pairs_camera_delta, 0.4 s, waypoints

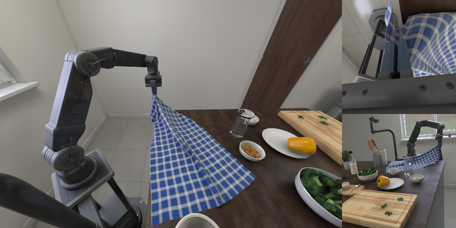R -103 -136 728, 0 81 59, 100 -2 2, 3. Camera 492, 0 -81 -59

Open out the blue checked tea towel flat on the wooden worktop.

position x=+0 y=+0 z=+0 grip=+2
